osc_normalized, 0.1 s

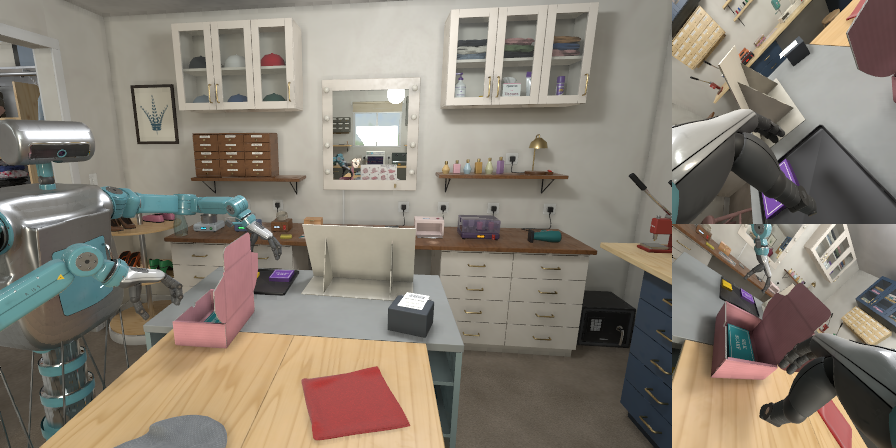R 453 -145 168, 16 18 -97, 63 74 24, 60, tips 15 9 124, 21 84 125, 4 85 126. L 551 400 132, -1 0 -100, -100 0 1, 96, tips 15 9 124, 21 -102 125, 4 -103 125. Base. Camera 1005 -979 585, -12 97 -22, 99 12 -1

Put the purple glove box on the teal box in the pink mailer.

[0.000, 0.000, 0.000, 0.000, 0.000, 0.000, -0.25, 0.000, 0.000, 0.000, 0.000, 0.000, 0.000, 0.000, 0.000, 0.000, 0.059, 0.119, -0.027, 0.000, 0.000, 0.000, -1.00, 0.000, 0.000, 0.000, 0.000, 0.000, 0.000, 0.000, 0.000, 0.000, 0.000, 0.000, 0.000]
